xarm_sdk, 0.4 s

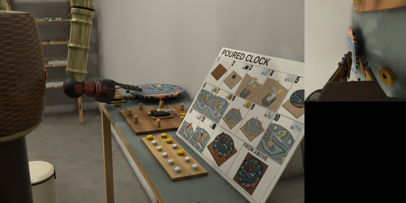R 552 229 39, 92 32 -24, -23 -8 -97, 24. Base. Camera 200 -1029 369, 31 91 -27, 95 -32 -1
arm.set_servo_cartesian([552.1, 229.5, 39.1, -104.0, -0.1, -70.8])
arm.set_gripper_position(155)
base.move(0.0, 0.0, 0.0)

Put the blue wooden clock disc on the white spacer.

arm.set_servo_cartesian([558.8, 231.6, 37.2, -104.1, -0.1, -70.8])
base.move(0.0, 0.1, 0.0)
